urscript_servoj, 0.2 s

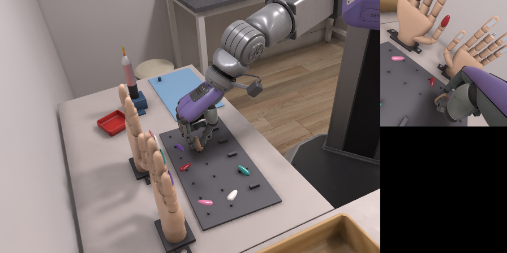R joints 23 81 98 -15 -46 26, 672 -283 838, 1 -1 -100, 76 -65 1, 0, tips 16 41 120, 16 63 122, 6 34 78, -8 28 67, -17 30 58. Torso joints 630. Base. Camera 1126 35 1312, -64 -47 -61, -52 85 -11
servoj([0.3958, 1.4114, 0.098, -0.2692, -0.8001, 0.4453])
rq_move(255)
set_thumb([0.016, 0.041, 0.120])
set_index([0.016, 0.063, 0.122])
set_middle([0.006, 0.034, 0.078])
set_ring([-0.008, 0.028, 0.067])
set_little([-0.017, 0.030, 0.058])
set_torso([0.630])
set_base([0.000, 0.000, 0.0000])

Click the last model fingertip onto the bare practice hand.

servoj([0.4055, 1.4761, 0.097, -0.2222, -0.8622, 0.3740])
set_thumb([0.018, 0.055, 0.114])
set_index([0.017, 0.050, 0.119])
set_middle([0.006, 0.033, 0.074])
set_ring([-0.008, 0.028, 0.064])
set_little([-0.016, 0.030, 0.058])
